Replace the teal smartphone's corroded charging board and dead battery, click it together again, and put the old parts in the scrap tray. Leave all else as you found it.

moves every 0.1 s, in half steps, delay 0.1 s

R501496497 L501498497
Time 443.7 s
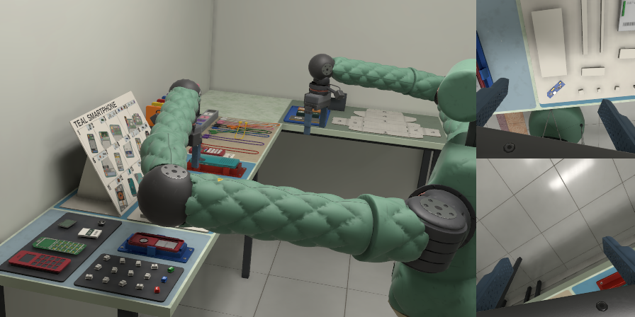C520 R576639723500600500446500416110e698603751 L472646623500600500554500584110e478609498

R501494497 L501496497
R501490497e487492501 L501490497e498498510
R501482497e487484501 L501482497e498490510
R500474496e487476501 L501474497e497482508
R500466496e488470503 L501468497e497476508
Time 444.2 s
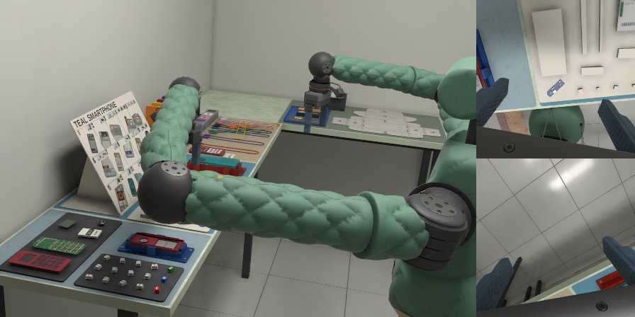C520 R576636723500600500446500416110e698601751 L472644623500600500554500584110e478607498

R501460497e488462503 L500462496e497468508
R501454497e489456501 L501454497e498460510
R501450497e487456501 L501448497e498460510
R501442497e487454501 L501444497e499460512
R501446497e487454501 L501448497e498460510
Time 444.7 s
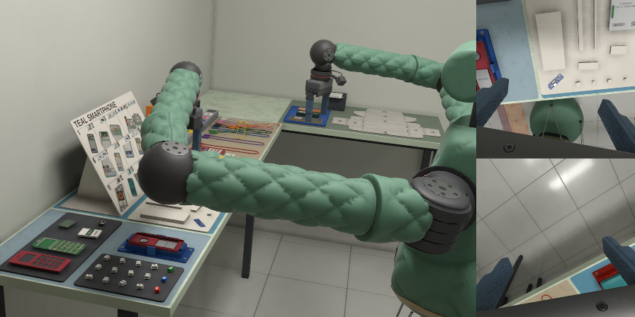C520 R576625723500600500446500416110e698591751 L472633623500600500554500584110e478598498

R501454497e487458501 L501456497e498464510
R501458497e487460501 L501458497e498466510
R501460497e487462501 L501460497e498468510
R500460496e488462503 L501460497e498468510
R500456496e488458503 L501458497e498464510
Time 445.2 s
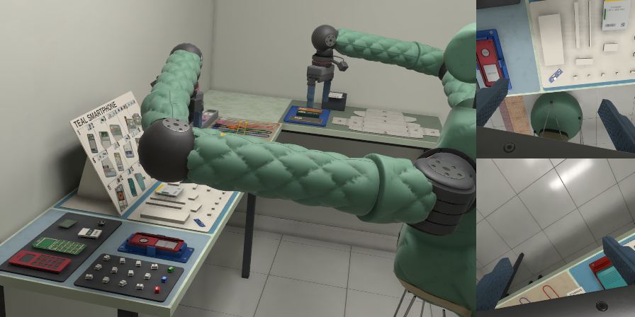C520 R576614723500600500446500416110e698580751 L472622623500600500554500584110e478587498

R501452497e487456501 L500454496e498462510
R501458497e487460501 L500460496e498466510
R501460497e487462501 L501460497e498468510
R501462497e488464503 L501464497e496470511
R501458497e488460503 L501458497e496466511
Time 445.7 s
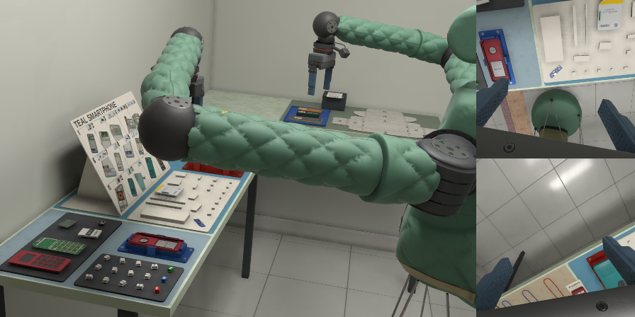C520 R576604723500600500446500416110e698570751 L472611623500600500554500584110e478576498

R500452496e487454501 L501452497e498460510
R502456495e487458501 L503456497e498464510
R502456495e487460501 L503458497e498466510
R501460497e487462501 L500462496e496470511
R499460498e486460502 L499460498e497468512
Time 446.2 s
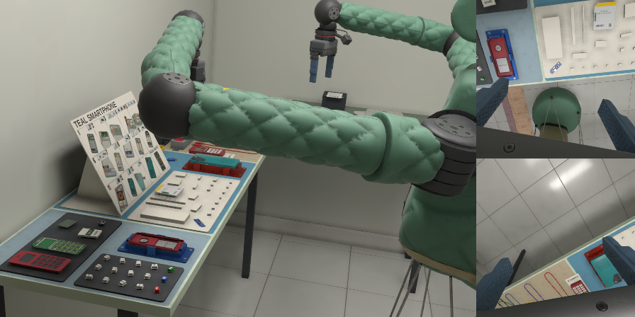C520 R576593723500600500446500416110e698559751 L472601623500600500554500584110e478566498

R501458497e486460502 L501460497e496466511
R501452497e487456501 L501452497e498460510
R502456495e487458501 L502458495e498464510
R502456495e486460502 L500456496e497466512
R500452496e486456502 L501454497e497462512
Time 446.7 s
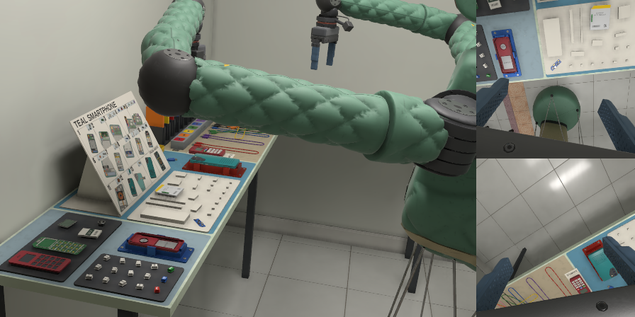C520 R576583723500600500446500416110e698549751 L472590623500600500554500584110e478555498

R501454497e486454502 L501454497e497460512
R501456497e486456502 L501456497e497462512
R501454497e486456502 L501454497e497462512
R500452496e486454502 L501452497e497460512
R500450496e486452502 L502450495e499458512
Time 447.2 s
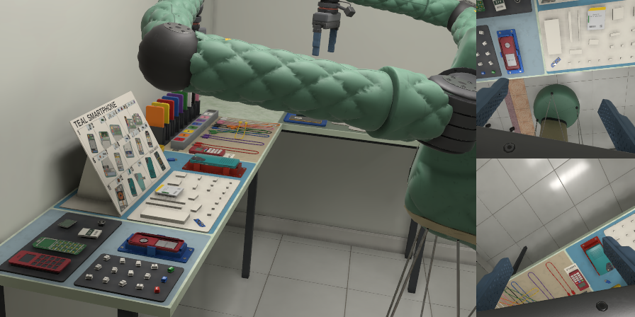C520 R576572723500600500446500416110e698538751 L472579623500600500554500584110e478544498

R500452496e486454502 L500454496e498462510
R503454497e486458502 L500458496e497464512
R503452497e486456502 L501454497e497462512
R501450497e486452502 L501450497e497458512
R500454496e486452502 L503452497e497460512
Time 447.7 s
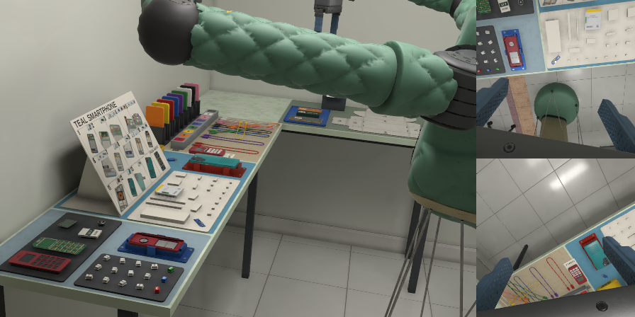C520 R576560723500600500446500416110e698526751 L472567623500600500554500584110e478532498

R500456496e486454502 L503456497e497460512
R500460496e486456502 L500462496e497464512
R501468497e486464502 L500470496e497472512
R501478497e486476502 L500478496e497482512
R500484496e486486502 L501484497e497490512
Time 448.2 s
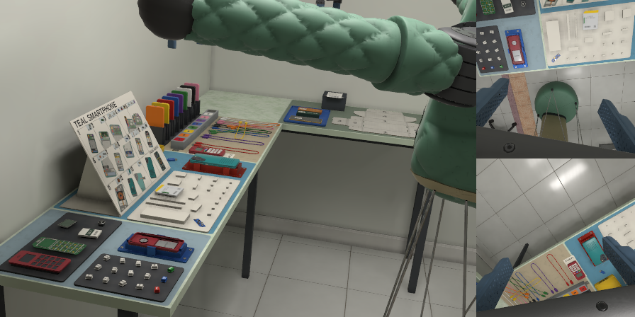C520 R576551723500600500446500416110e698515751 L472558623500600500554500584110e478522497

hold
hold
hold
R503494497
hold
hold
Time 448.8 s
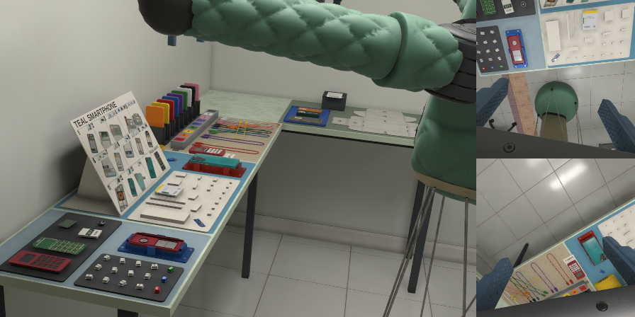C520 R576550723500600500446500416110e698514751 L472557623500600500554500584110e478520498

B502498501
B505495503
B508491506
B511487508
B515483510
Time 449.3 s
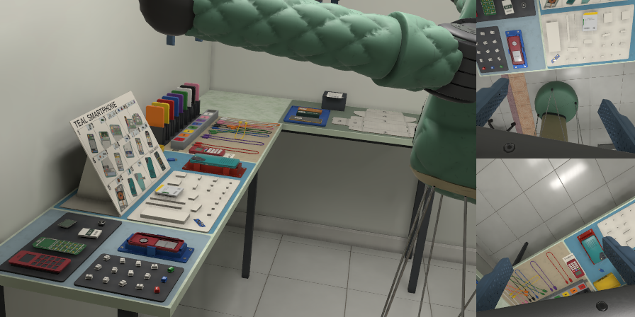C520 R573549725500600500447500415110e696514754 L471557624500600500553500585110e478520499

B518480511
B521476514
B524474516
B526471517
B528469518
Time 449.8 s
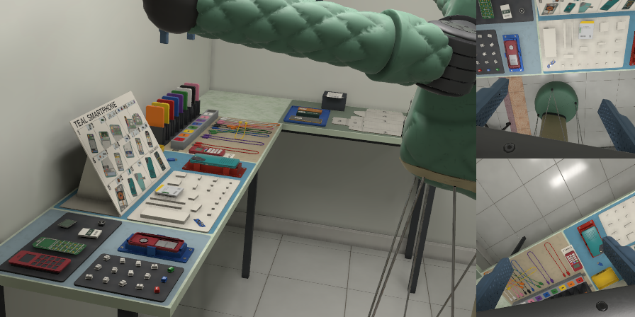C520 R561550739500600500452500412110e681514774 L464557632500600500548500588110e478520507

B531466520
B532466521
B532464521
B533463522
B535462523
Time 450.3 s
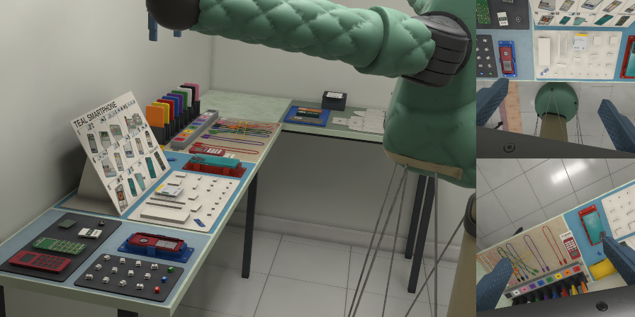C520 R545550753500600500458500409110e665514795 L456557640500600500542500591110e478520516

B536462523
B535462523
B534463523
B534463522
B532464521
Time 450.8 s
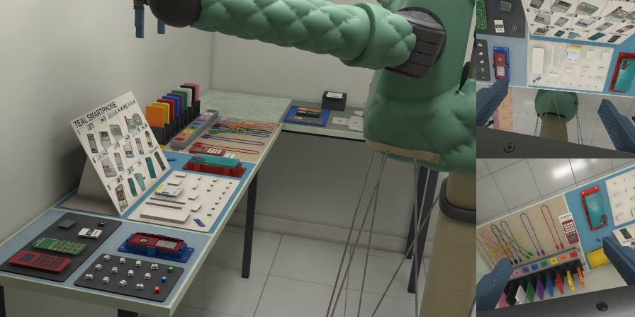C520 R522550771500600500466500406110e635514826 L443557650500600500533500594110e477520529

B531466521
B529469519
B527471517
B525472516
B522475515
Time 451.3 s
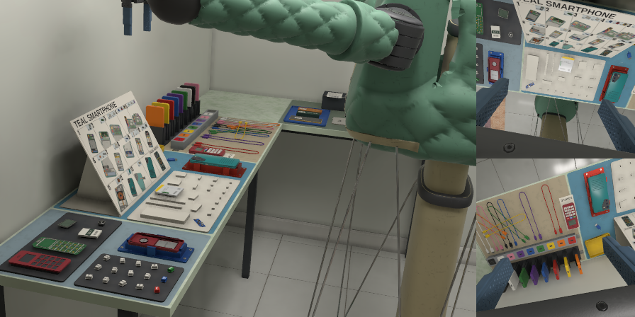C520 R506550782500600500472500404110e617514842 L434557657500600500528500596110e476520537

B519478513
B516482511
B513485509
B510489507
B507493504
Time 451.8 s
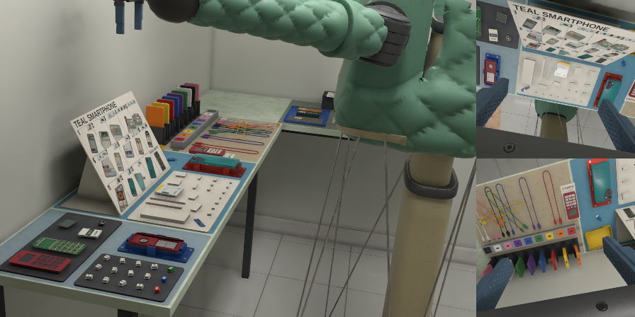C520 R494550789500600500476500403110e602514854 L428557661500600500524500597110e475520543

hold
hold
hold
hold
hold
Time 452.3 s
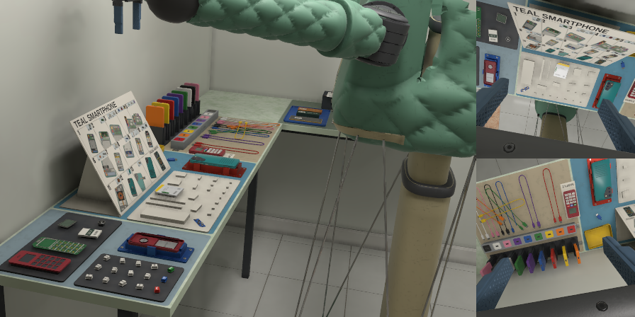C520 R493549789500600500477500403110e599514856 L428557661500600500523500597110e475520544

hold
E498505
E490526
E479557
E469586
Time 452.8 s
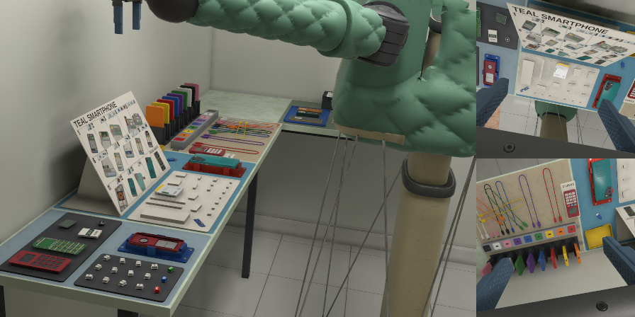C520 R493550790500600500477500403110e599514856 L427557661500600500523500597110e474520544

E464600
E466593
E476565
hold
hold
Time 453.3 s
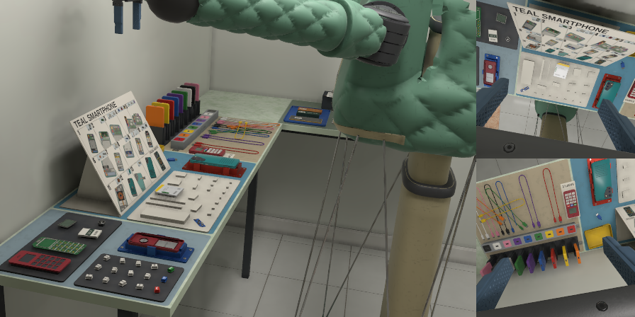C520 R493549790500600500477500403110e599514856 L428557661500600500523500597110e474520544

hold
hold
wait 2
R503502495499502498460 L507504502500500500482
R504510491499506496460 L513512509
R504522486498512492460 L523526521
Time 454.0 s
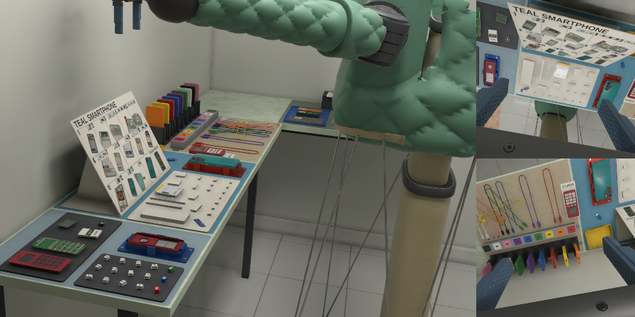C520 R493550789501600499476500403097e599514856 L428558662500600500523500597095e474520545

R503534482497518488468 L532538530
R504548478496524485500 L543552542
R505556474493530483500 L552564551
R506562471491532482500e463508494 L558570558e475528545
R506562471491532482500 L559572560e475526549
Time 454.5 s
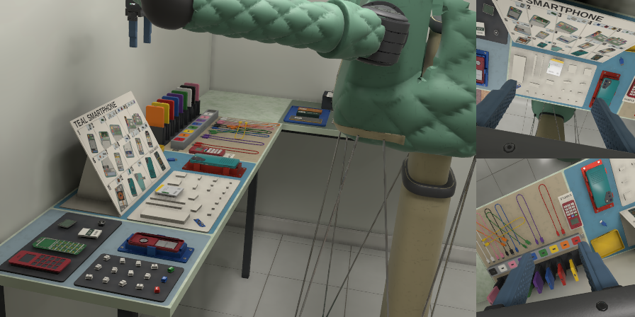C520 R493561785511599495459500409054e594516856 L437569671500600499523501597092e471524549

R506562471489532482500 L558570558
R506564469489532482500 L560572556
R506564469487532483500 L558570558
R504562470485532484500e477522498 L557570559
R504564472483532486500e481524499 L558572558
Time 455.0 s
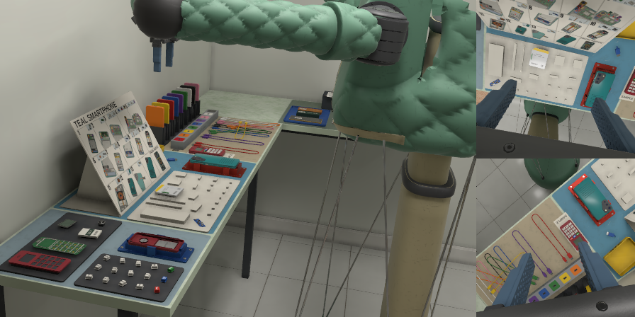C520 R494578778524595480435500424054e590521855 L451588687500600499523501597092e465532561

R504562472484532488500e485526500 L558570558
R506562471484532488500 L558570558
R506560471484532488500 L556570557e481542570
R506562469482532489500 L558572558
R504562472481532491500 L556570557
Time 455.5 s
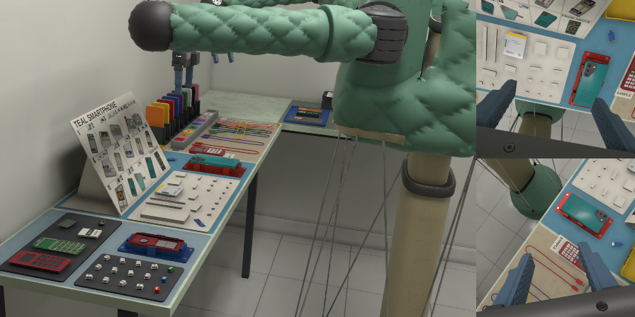C520 R495596771526587459416500446054e590528856 L466608703500600499523501597092e460541577

R504564472481532491500 L558574558
R506564471479532493500e501534502 L556572557
R506564469479532493500 L555578553
R506564469480534495500 L550582550
R504564472479534498500 L546586545e502562566
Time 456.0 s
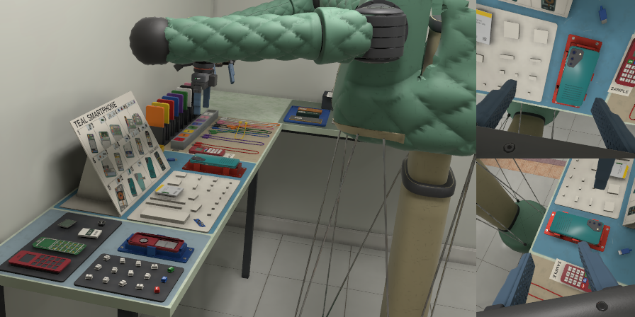C520 R496615764517575436403500475054e594538858 L482630720500600499523501597092e458556599

R504566472479532498500 L541588542e504556565
R506570471479532498500e504540501 L535592536e508560556
R506578469479532500500e502542499 L529594527e511564547
R504588472480532502500e499550498 L519584515e512558534
R504598472480530502500e494560495 L513568509e511548524
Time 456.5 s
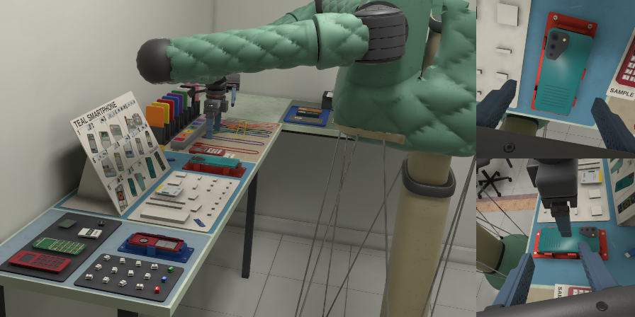C520 R497632758499562421400500502054e598547859 L490652729500600499523501597092e459568610

R504602478484526503500e488564493 L507546502e508534514
R503600482488520503500 L504528499
R504590486492512502500e488572489 L501512498
R504572491496508501500e490564488
R503546497e493548490
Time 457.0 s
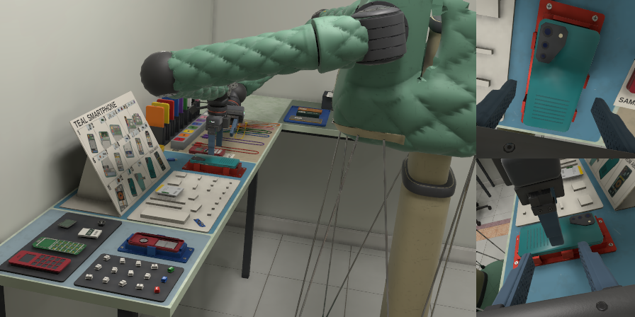C520 R497658753482551416402500522054e597562857 L492664730500600499523501597092e461575613

R501528498
R501510498501500502500
hold
hold
hold
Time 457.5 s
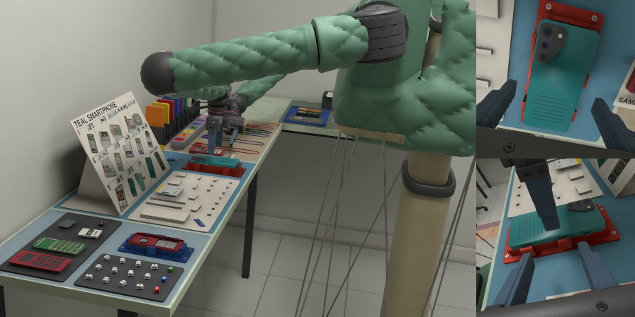C520 R497666752480550416403500523054e597568856 L492664730500600500523500597092e461575613

hold
hold
R503494495 L503494497
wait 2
R501496498
hold
R501498498
R500504494
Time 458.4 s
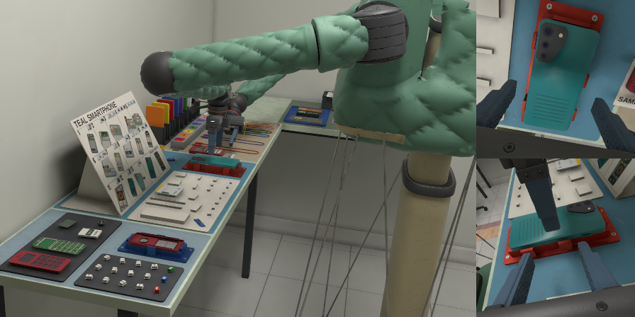C520 R497665752480550416403500523054e597568856 L492664730500600500523500597092e461575613

R499510490
R498522480e480532489
R496534470500498500500e477550484 L501498498
R496540464 L501506498
R495538460 L504514499
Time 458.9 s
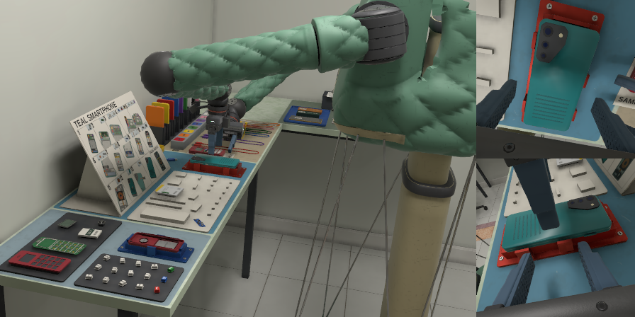C520 R496672747481550415402500522054e594576854 L492664730500600500523500597092e461575613

R494526466499500498500 L504528499502500499500
R495512476 L506540498
R497504482 L505538496
R499498482 L502524499
R498496480 L499514498
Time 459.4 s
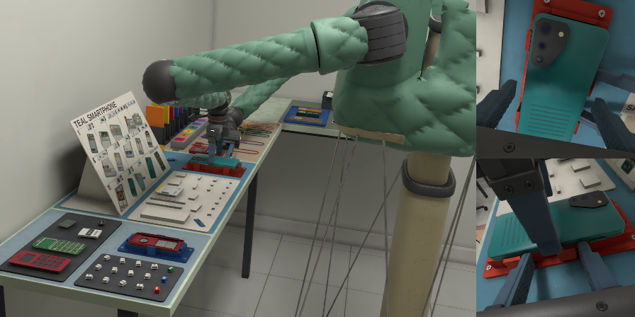C520 R495677741481550415403501522054e589579852 L492672731501600500523500597092e462580613

R497496476
R497498470 L503500495e500500508
R496498466
R496498466
R496500466
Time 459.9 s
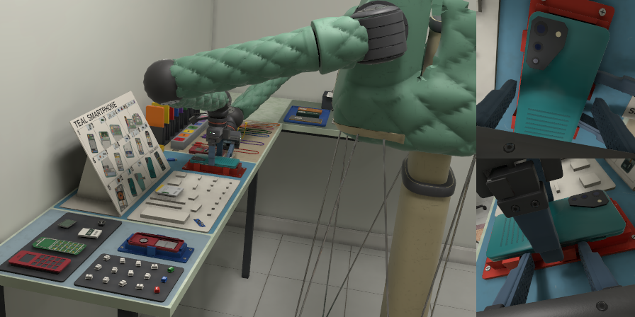C520 R495677741481550416403501523054e588579852 L493674731500600500523500597092e462581613

hold
L501496498500500500478
hold
hold
hold
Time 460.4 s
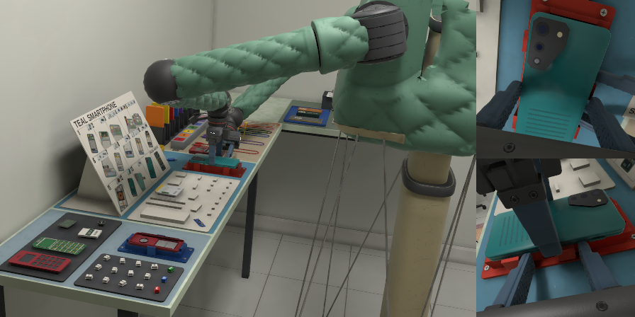C520 R495677741481551416403501523054e588579852 L492674730500600500523500597077e462581613

hold
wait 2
L502494499504500499490
L502492499
L502490499506500498500
L502488499
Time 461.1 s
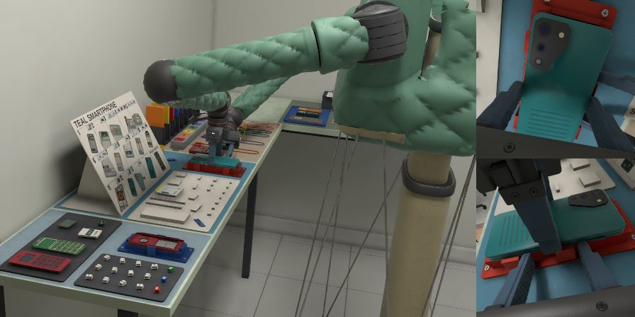C520 R495677741481551416403501522054e588579852 L492674730501600500523500597077e462581613

L502486499
L502484499504500499500
L502482499506500498500
L502478499
L502474499
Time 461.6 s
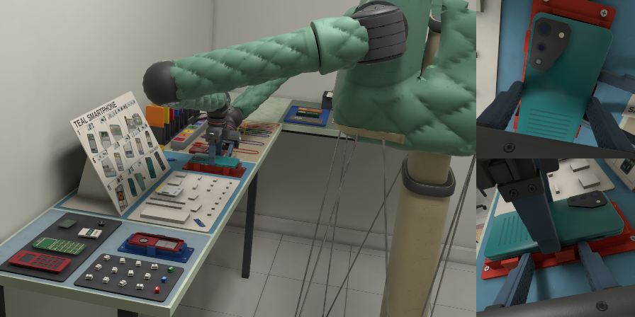C520 R494677741481550416403500523054e588579852 L492674730501600503523497597077e463581611

L501470498
L501480496
L499482496
hold
hold
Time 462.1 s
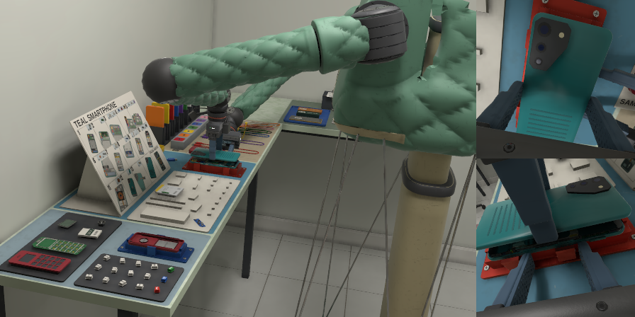C520 R495677741481551416403500523054e588579852 L493669731502600504523496597077e462579610

hold
hold
L499492488
L495490476
L489490455e497488476
R498496465 L481494435
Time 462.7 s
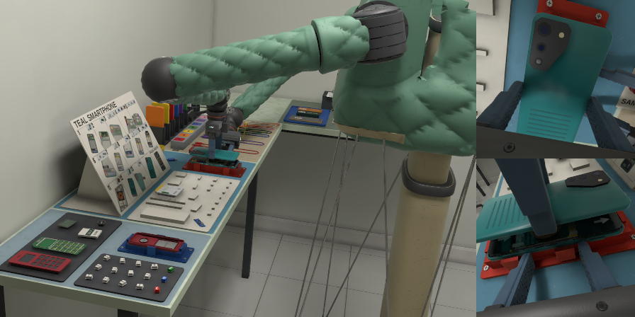C520 R495677741481551416403500523054e588579852 L492668729502600504523496597077e462578607

R500496471 L474498412
R501494481 L470506396498500501500e505492417
R502494487 L467506387e507484410
R503494495 L468506389e512486411
R505494503 L468506389e517488408
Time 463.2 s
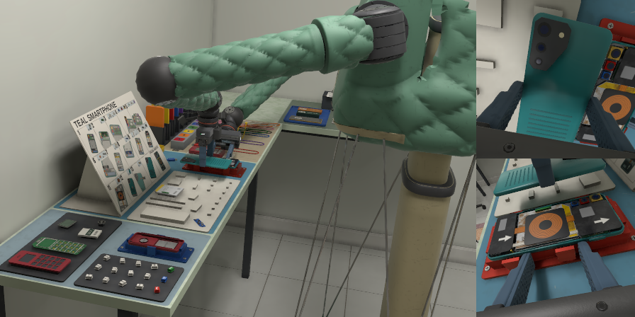C520 R495677741481551416403500522054e589579852 L484668703501600504523496597077e463573579

R505492511 L469506392498500499500e520486411
R505484511 L467506391e526486409
R502476501498500501500 L467506393498500501500e530486408
R499464484492500502500 L468506389e534482407
R499460467488500503536 L467506387498500501500e535480413
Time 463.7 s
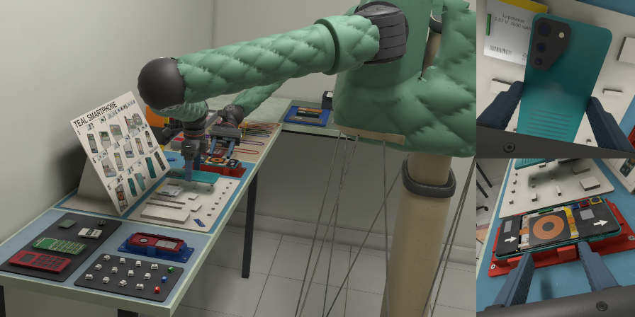C520 R495674743481549415403501522054e591578853 L475670677502600503523497597077e469569558

R496470451483500505500e502550485 L467506385e540482414
R494486443479500506500e505576476 L465506387e543484417
R497504455482500503500e505574474 L465508387498500501500e541484419
R498508471488500503500e500554479 L466506389e545482426
R499512488e500540485 L469508394e546486435
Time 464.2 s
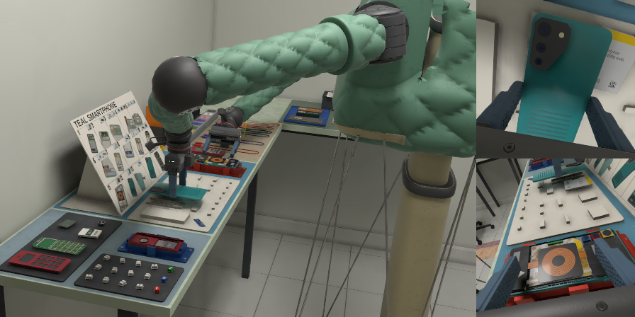C520 R494669732480536409402501522090e594589850 L466673648502600502523498597077e481564534

R501514496e499530488 L472510402e540490445
R501518498e499528488 L477516421498500501500
R502520499e499526488 L484518446
R502522501 L492520471
L497518490
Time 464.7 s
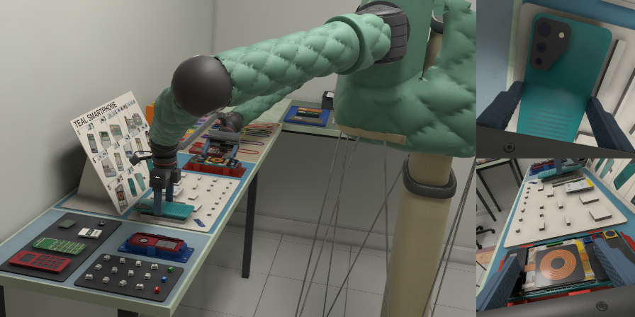C520 R494671730479533408402500522090e596595847 L459676626501600501523499597077e491561520

L498510501
R504522501 L499502502500500500515
hold
hold
hold
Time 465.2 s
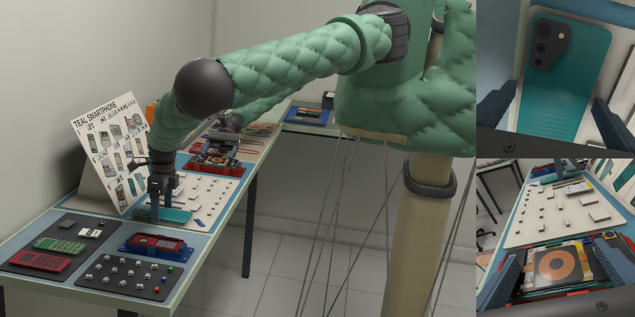C520 R493671730479531407402500522090e596597847 L459679625501600501523499597092e491562520

hold
hold
hold
L502496501
L501496504
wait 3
L502488501
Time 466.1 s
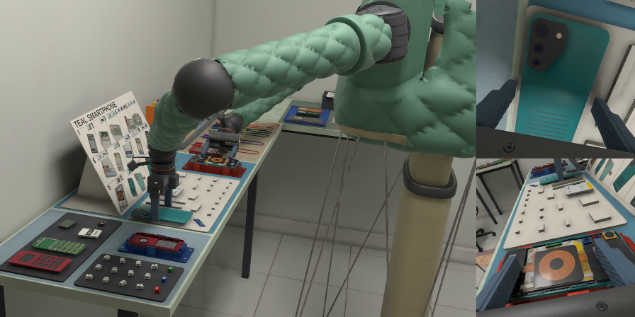C520 R493671730479531407402500522090e596597847 L459679625501600501523499597092e491562520

L504480505
L508476521501500502500
L512476542501500504466
L521480571501502504500
L527486592500502506500e451512566
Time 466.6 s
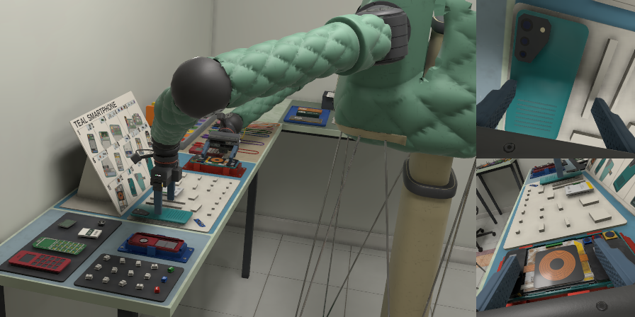C520 R494671730479531407402500522090e596597847 L460675631500600501523499597088e490562521

L531490606500502508500e446518578
L533490613502502508500e445520585
L535492615502502508500e448526592
L532490611502502508500e452526593
L534492611502502508500e455526596
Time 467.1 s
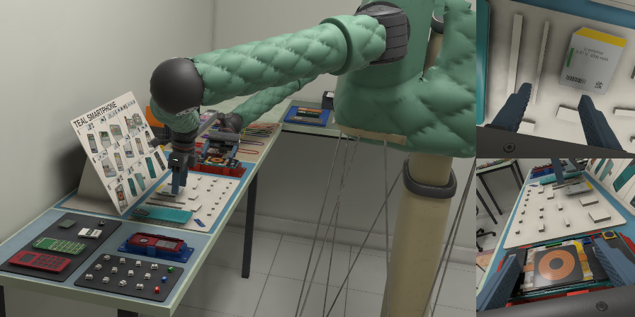C520 R493671730479531407402500522090e596597847 L468673659493600502525500597058e477566540

L534492611502502508500e459528602
L532492611502502508500e461524609
L532492611502502508500e465524610
L533492613505502509500e472524610
L534492611505502509500e478526611
